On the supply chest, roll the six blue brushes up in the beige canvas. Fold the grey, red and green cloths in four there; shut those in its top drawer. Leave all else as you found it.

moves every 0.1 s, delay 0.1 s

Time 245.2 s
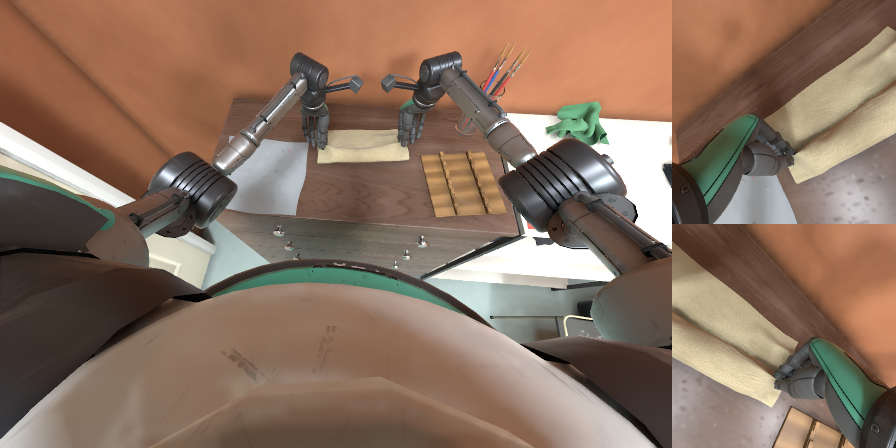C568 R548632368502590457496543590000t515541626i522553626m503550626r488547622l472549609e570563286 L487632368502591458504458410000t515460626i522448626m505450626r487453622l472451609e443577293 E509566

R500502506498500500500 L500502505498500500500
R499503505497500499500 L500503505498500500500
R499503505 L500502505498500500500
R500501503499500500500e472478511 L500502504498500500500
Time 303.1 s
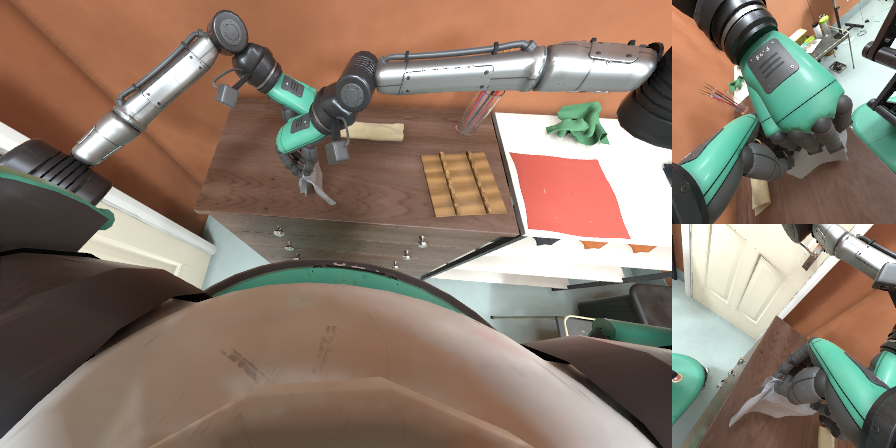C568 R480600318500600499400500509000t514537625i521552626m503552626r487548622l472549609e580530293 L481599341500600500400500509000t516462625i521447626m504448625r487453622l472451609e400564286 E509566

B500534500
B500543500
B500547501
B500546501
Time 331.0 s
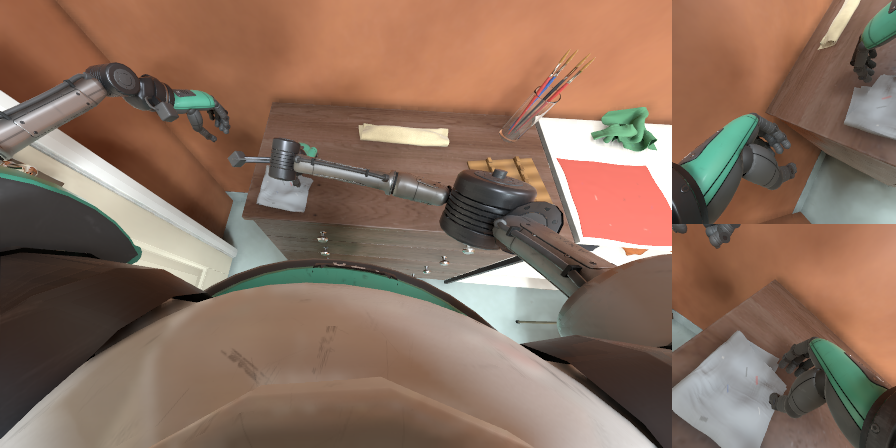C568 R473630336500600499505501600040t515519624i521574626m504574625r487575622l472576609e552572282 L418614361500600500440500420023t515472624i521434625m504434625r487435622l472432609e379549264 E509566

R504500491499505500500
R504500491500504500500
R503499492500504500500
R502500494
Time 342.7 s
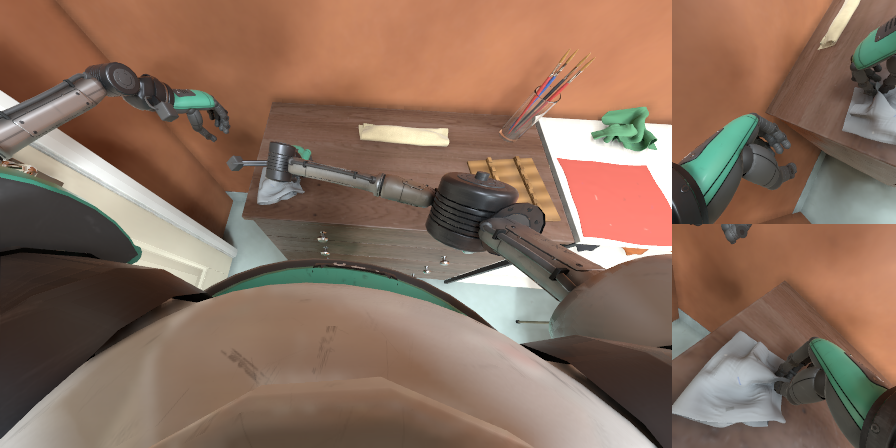C568 R468636339500600499499501600004t515538624i521555626m504557626r487555623l471556611e546572281 L418614361500600500440500420023t515472624i521434625m504434625r487435622l472432609e379548264 E509566

Ri500519498r501513499l502514498
Rt500495500i500514498r501507499
Ri500509499
Ri500504500
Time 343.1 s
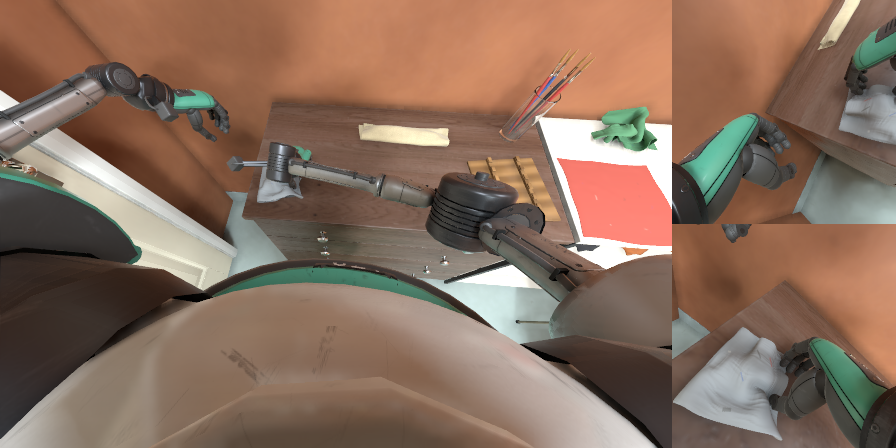C568 R468636339500600499499501600045t515517624i521579624m504576626r487576621l472578609e546572281 L418614361500600500440500420023t515472624i521434625m504434625r487435622l472432609e379548264 E509566

Ri500496501
Ri500494501
R500500500t500502500i500500501m500499500r500498500l500498500
Rt501507499i500500501m500497499r500496500l500496500
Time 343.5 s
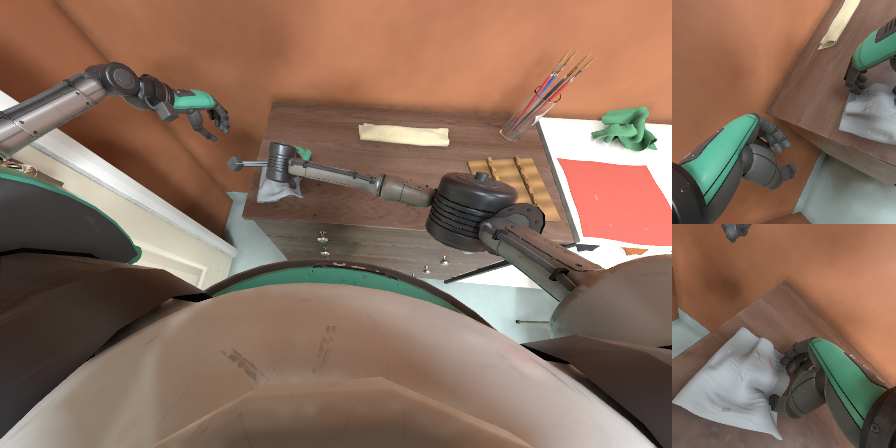C568 R468636339500600499499501600046t515517624i521579625m504576626r487577621l472579609e546572281 L418614361500600500440500420023t515472624i521434625m504434625r487435622l472432609e379548264 E509566

R500501500t501510499i500498500
Rt500507499m500497499r500497500
R500502500t500503500m500498500r500498500l500498500
Rr500497500l500497500
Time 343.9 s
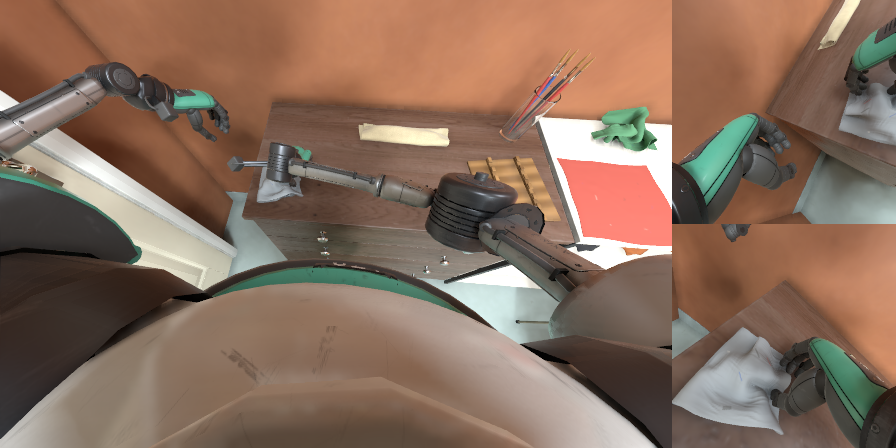C568 R468636339500600499499501600036t515525624i521578625m504573625r487573621l472575609e546572281 L418614361500600500440500420023t515472624i521434625m504434625r487435622l472432609e379548264 E509566

Rt500499500
Rm500499500
Rt500498500
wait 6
R501491499
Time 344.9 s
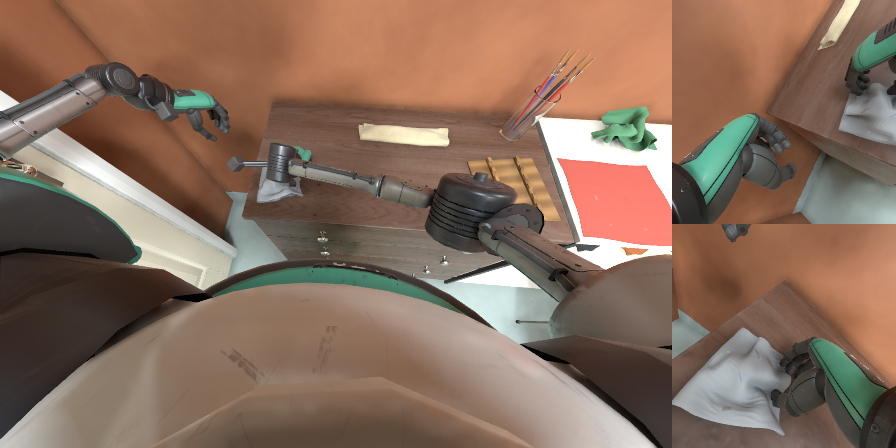C568 R468637339500600499499501600035t515524624i521578625m504571625r487570621l472572609e546572281 L418614361500600500440500420023t515472624i521434625m504434625r487435622l472432609e379549264 E509566

R501482499500499500500
R502478500t500494501i500498501m500505501r500506500l500506500
R503478499500498500500r500507500l500507500
R506481498501495500500i500499500m500504500
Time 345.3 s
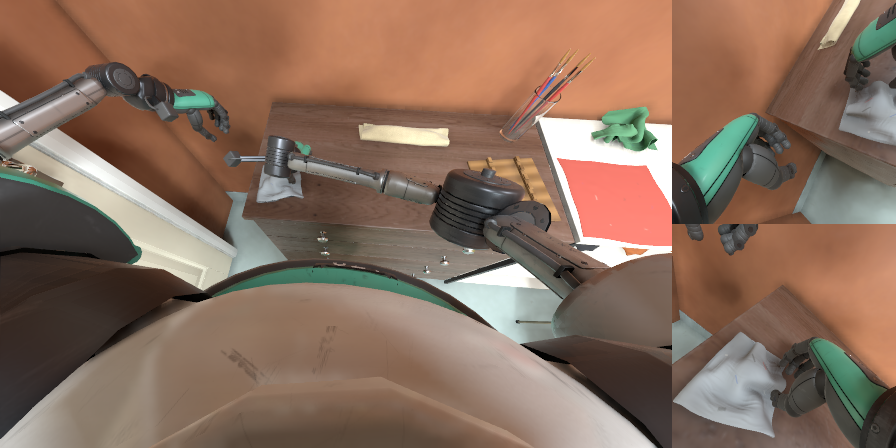C568 R468631339500600499498501600037t515522624i521577625m504572625r487572621l472574609e548571282 L418614361500600500440500420023t515472624i521434625m504434625r487435622l472432609e379548264 E509566

R509486497500493500500t500498500
R514489496500492500500
R518490494500492500500e528495502
R523491493500492500500
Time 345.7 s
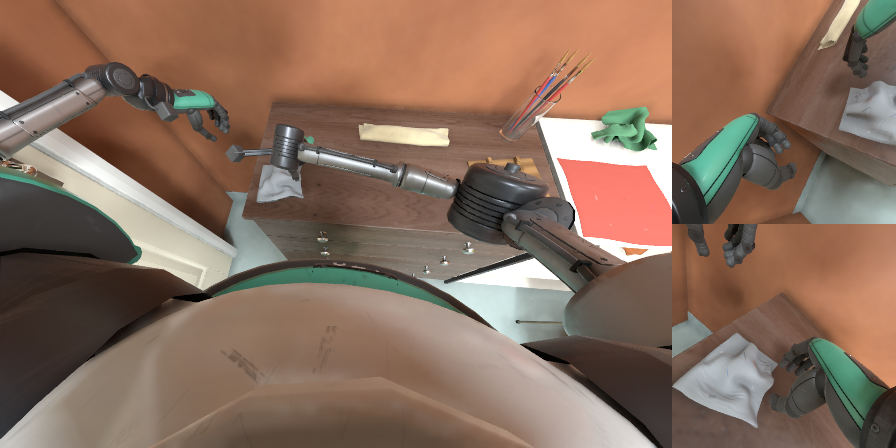C568 R472624338500600500489500599043t515518624i521576625m504576625r487577621l472579609e556570284 L418614361500600500440500420023t515472624i521434625m504434625r487435622l472432609e379548264 E509566

R527492492499492500500
R532493490499492500500
R535494489500492500500
R536496488500493500500
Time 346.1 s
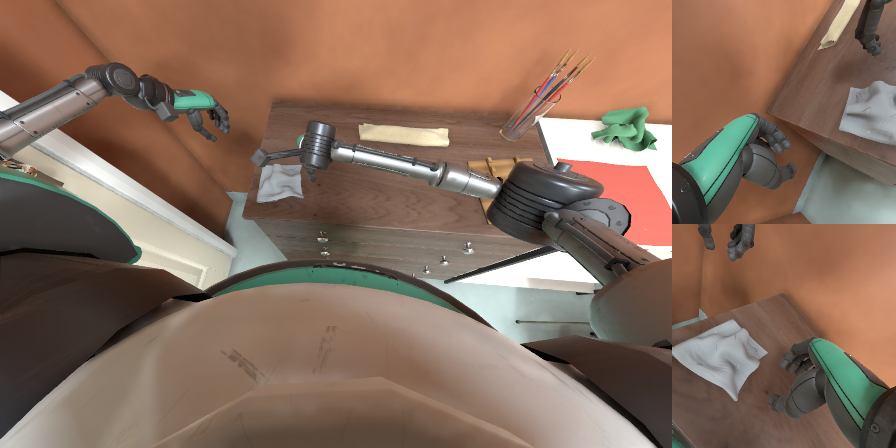C568 R486620334500600500475500597043t515518624i521576625m504576625r487577621l472579609e576568281 L418614361500600500440500420023t515472624i521434625m504434625r487435622l472432609e379549264 E509566

R535498488499493500500e539491488
R531499490499494500500
R523499493500496500500
R512499496500498500500
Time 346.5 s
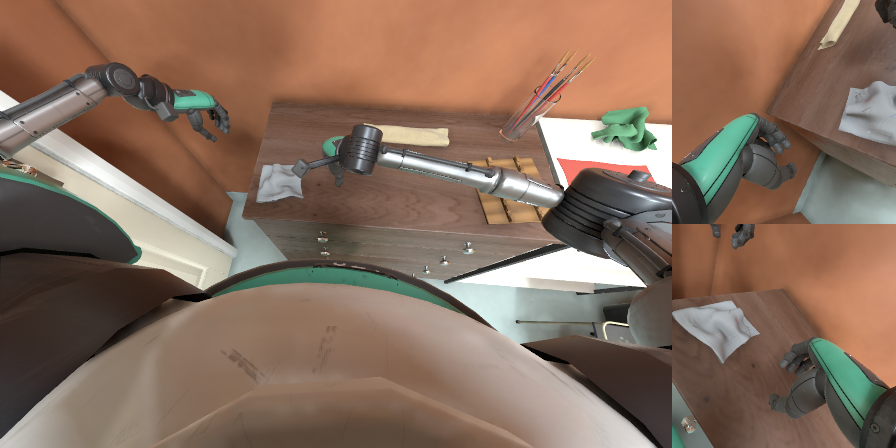C568 R498619330500600500467500594043t515518624i521576625m504576625r487577621l472579609e588565277 L418614361500600500440500420023t515472624i521434625m504434625r487435622l472432609e379549264 E509566

hold
hold
hold
hold
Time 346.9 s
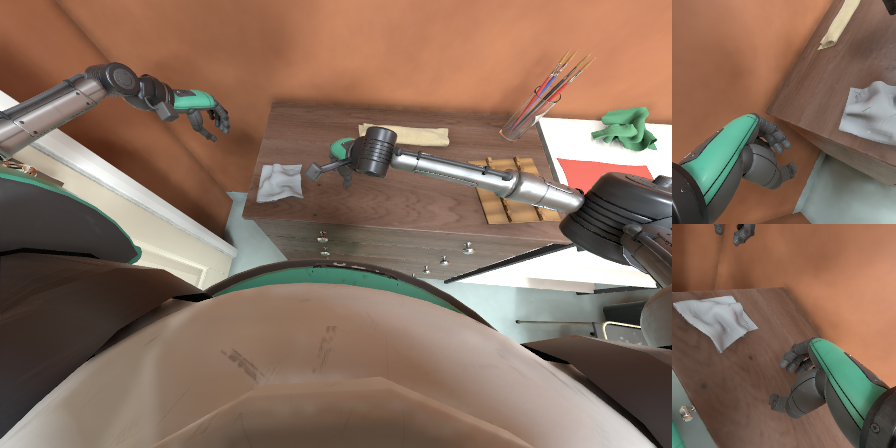C568 R502619328500600500465500594043t515518624i521576625m504576625r487577621l472579609e591564275 L418614361500600500440500420023t515472624i521434625m504434625r487435622l472432609e379549264 E509566

hold
E492499
E470494
E437486
E404479
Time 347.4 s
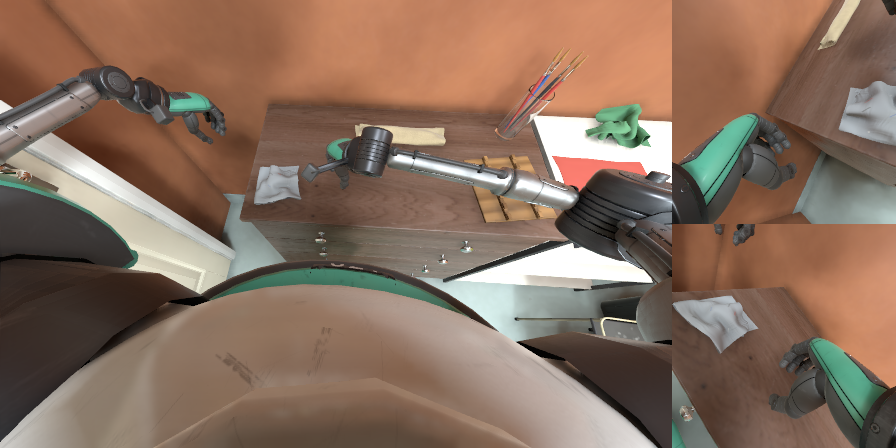C567 R498619328500600500462500592043t515518624i521576625m504576625r487577621l472579609e589564279 L413614358500600500443500418023t515472624i521434625m504434625r487435622l472432609e378549259 E506565

E379473
E368471
E373472
E393476
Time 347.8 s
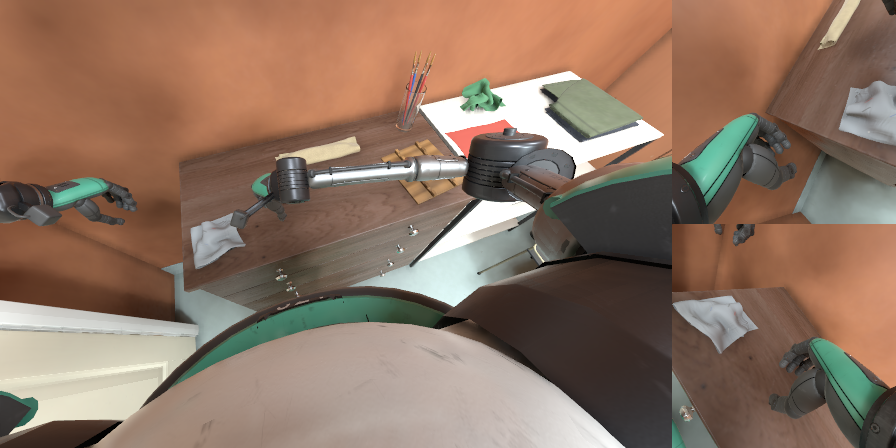C561 R454621315500600500424500565043t515518624i521576625m504576625r487577621l472579609e558567312 L366616304499600500485500401023t515472624i521434625m504434625r487435622l472432609e378551200 E480560

E426483
hold
hold
hold
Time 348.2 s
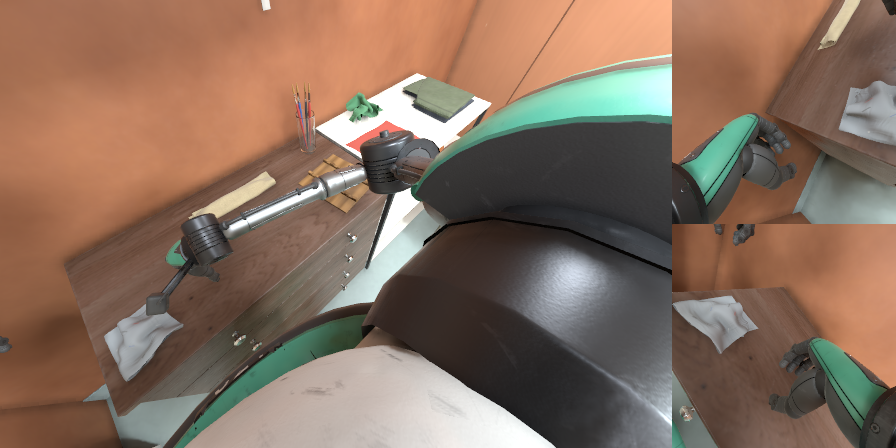C556 R426623291500600500405500532043t515518624i521576625m504576625r487577621l472579609e523568326 L347618247499600500523500403023t515472624i521434625m504434625r487435622l472432609e398553156 E458555

hold
hold
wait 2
B500499500
B500494500
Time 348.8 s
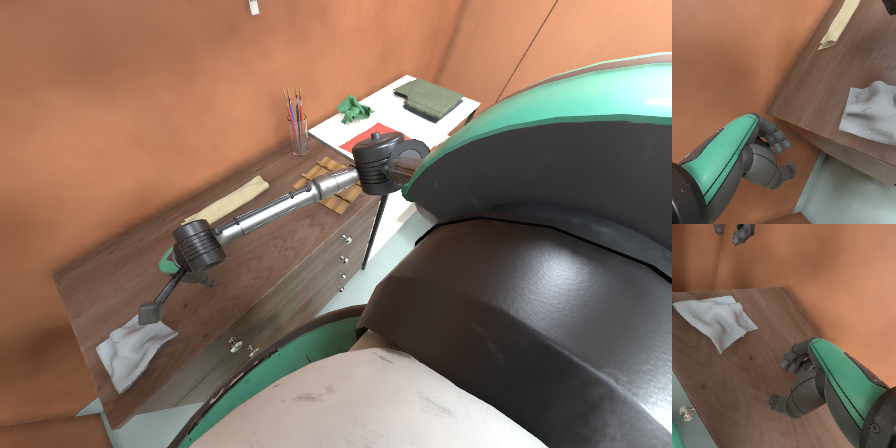C556 R424623290500600500405500531043t515518624i521576625m504576625r487577621l472579609e521569327 L347618244499600500525500403023t515472624i521434625m504434625r487435622l472432609e399553154 E457554

B500487500
B500480500
B500474500
B500468500
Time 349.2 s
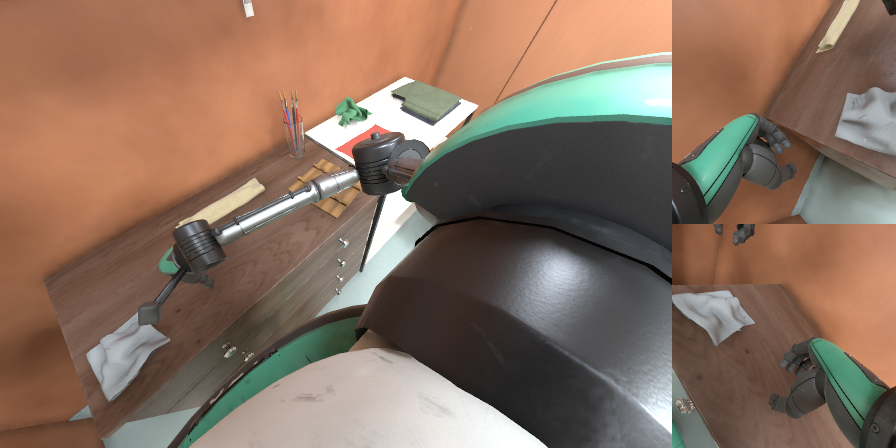C556 R425623290500600500405500531043t515518624i521576625m504576625r487577621l472579609e521569326 L347618244500600500525500403023t515472624i521434625m504434625r487435622l472432609e399553153 E457554

L501499501 B500463500
B500457500
B500452500
B500448501
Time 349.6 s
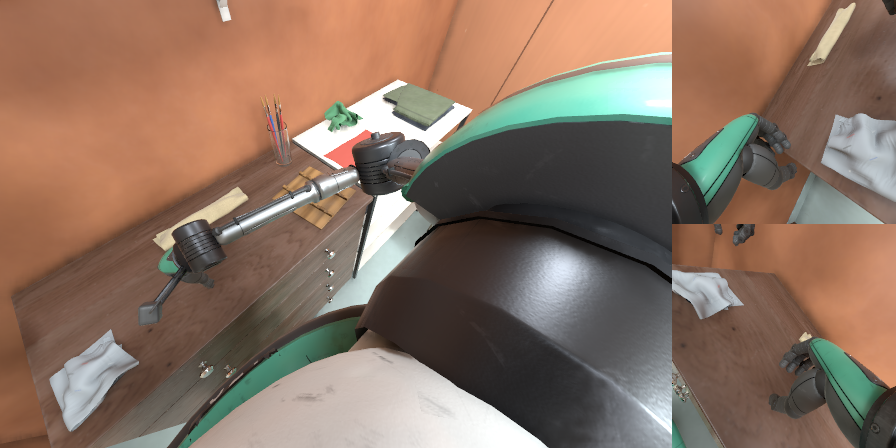C556 R425623290500600500405500531043t515518624i521576625m504576625r487577621l472579609e520569325 L347618244500600500525500403023t515472624i521434625m504434625r487435622l472432609e398553152 E457554

B500445501
B500441500
B500438500
B500437500
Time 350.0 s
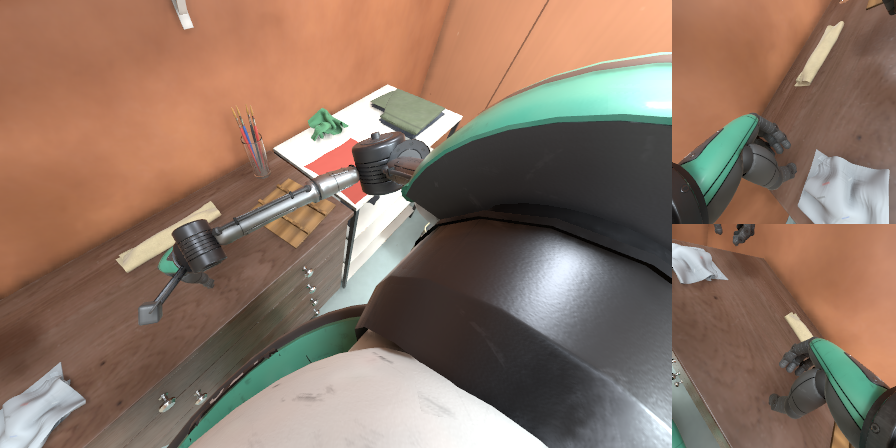C556 R424623290500600500405500531043t515518624i521576625m504576625r487577621l472579609e522569327 L347618244500600500525500403023t515472624i521434625m504434625r487435622l472432609e399553154 E457554

B500436500
B500435500
B500435500
B500437500
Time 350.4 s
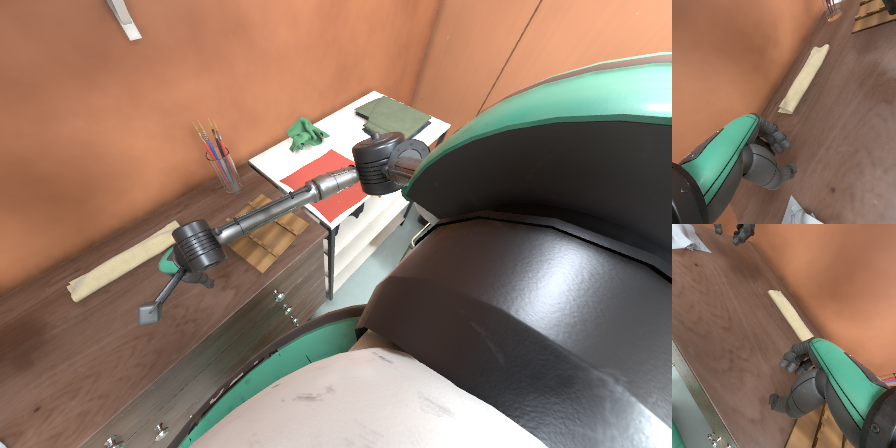C556 R424623290500600500405500531043t515518624i521576625m504576625r487577621l472579609e519569324 L347618244499600500525500403023t515472624i521434625m504434625r487435622l472432609e397553151 E457554

B500439500
B500441500
B500443500
B500447500
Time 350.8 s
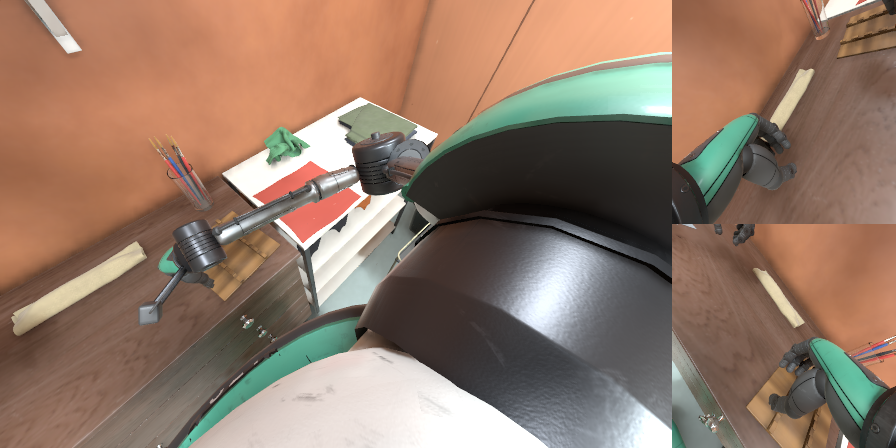C556 R424623290500600500405500531043t515518624i521576625m504576625r487577621l472579609e519569324 L347618244499600500525500403023t515472624i521434625m504434625r487435622l472432609e397553151 E457554

B500451501
B500456501
B500462500
R499500499 B500467500
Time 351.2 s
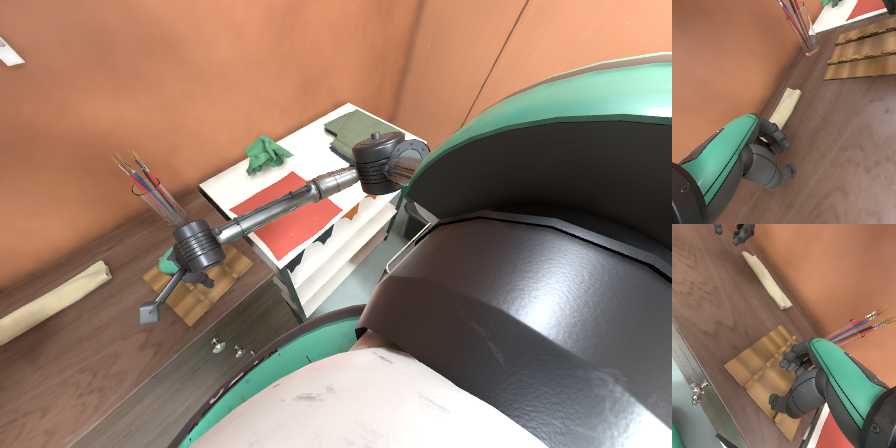C556 R424623289500600500405500531043t515518624i521576625m504576625r487577621l472579609e519569325 L347618244499600500525500403023t515472624i521434625m504434625r487435622l472432609e397553152 E457554

B500473500
B500479500
B500486500
B500493500
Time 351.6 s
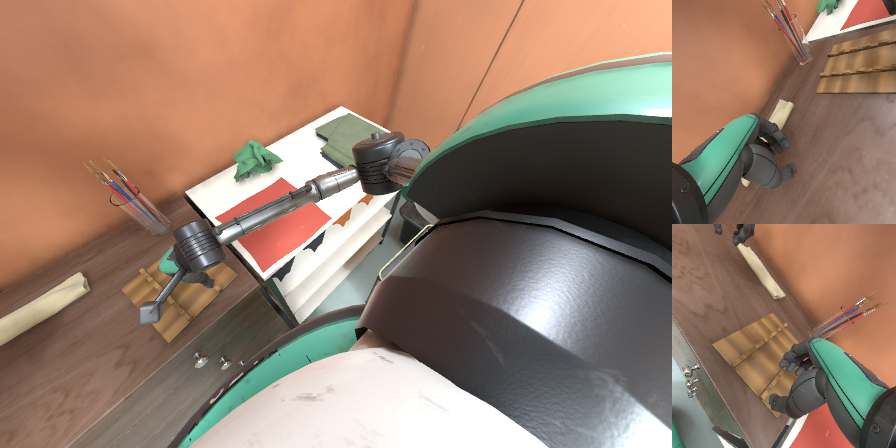C556 R424623289500600500405500531043t515518624i521576625m504576625r487577621l472579609e520569326 L347618244499600500525500403023t515472624i521434625m504434625r487435622l472432609e398553153 E457554

hold
hold
hold
hold
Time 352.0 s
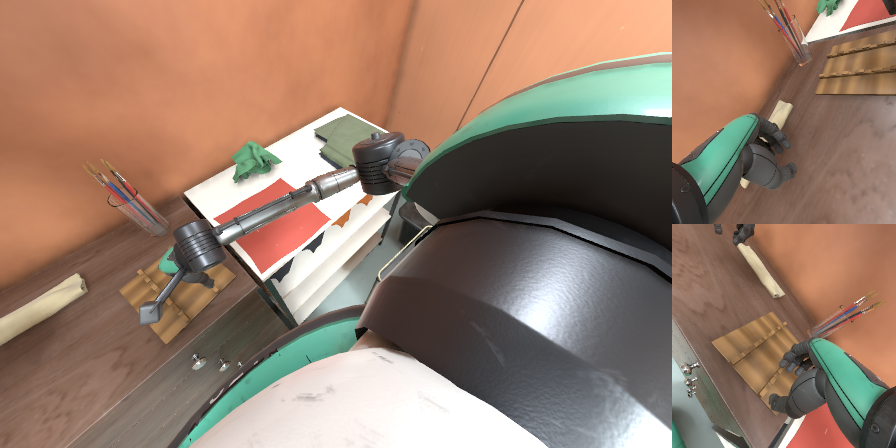C556 R425623290500600500405500531043t515518624i521576625m504576625r487577621l472579609e522569327 L347618244499600500525500403023t515472624i521434625m504434625r487435622l472432609e399553154 E457554

hold
E502501
E519505
E548513
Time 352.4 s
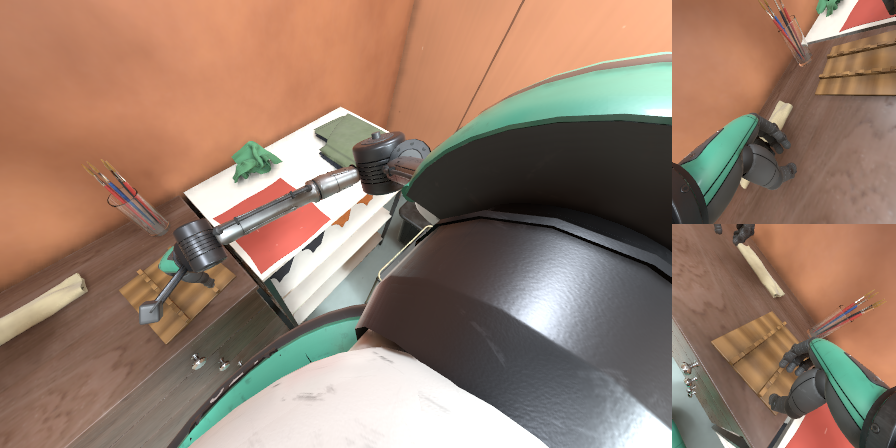C556 R425623290500600500405500531043t515518624i521576625m504576625r487577621l472579609e522569326 L347618245499600500524500403023t515472624i521434625m504434625r487435622l472432609e398553154 E457554

E579522
E599527
E599527
E578521
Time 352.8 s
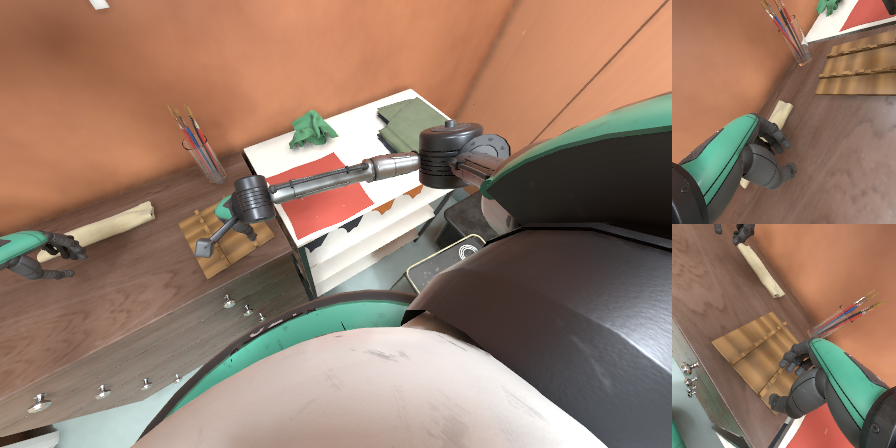C561 R449621312500600500420500560043t515518624i521576625m504576625r487577621l472579609e553566316 L361616295499600500492500400023t515472624i521434625m504434625r487435622l472432609e380551192 E476560

hold
hold
hold
hold
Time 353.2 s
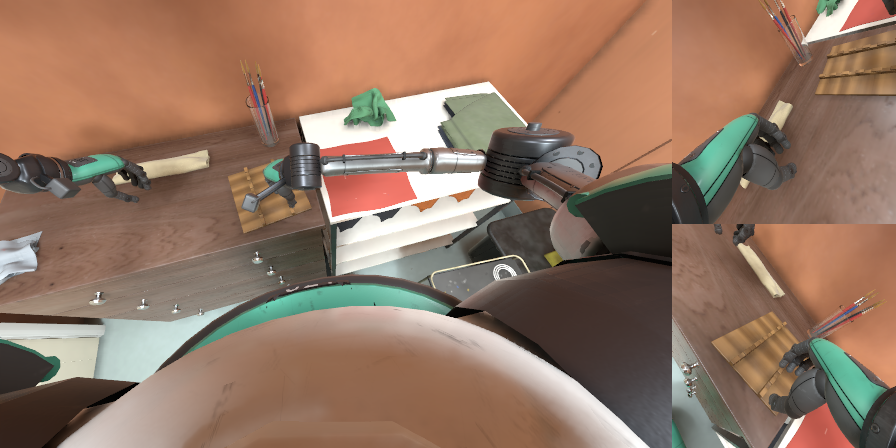C565 R467620322500600500434500576043t515518624i521576625m504576625r487577621l472579609e570565304 L378615323499600500471500404023t515472624i521434625m504434625r487435622l472432609e375550219 E488563

hold
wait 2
R508499504500501500500t500504500i500496500m500496500r500496500l500496500 L509500502500499500500t500505500i500496500m500495500r500495500l500495500
R516499508500502500500t500505500i500498500m500499500 L520500504500497500500t500507500i500494500m500493500r500493500l500493500
R523499512500503500500t500502500i500498500m500499500r500499500l500498500 L529499505500496500500
